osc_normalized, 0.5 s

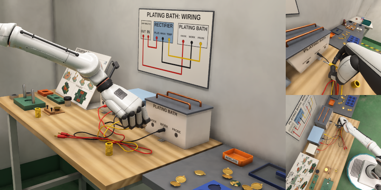R 668 -377 874, 37 11 -92, 23 -97 -3, 0, tips 25 52 154, 26 78 156, 9 64 89, -14 61 79, -31 59 72. Base. Camera -62 -1312 1323, 61 75 -26, 78 -62 2

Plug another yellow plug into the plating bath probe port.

[0.237, -0.510, -0.154, -0.007, 0.020, -0.333, 0.99, 0.000, 0.000, 0.000, 0.000, 0.000, 0.000, 0.000, 0.000, 0.000, 0.000, 0.000, 0.000, 0.000, 0.000, 0.000, 0.000, 0.000, 0.000]
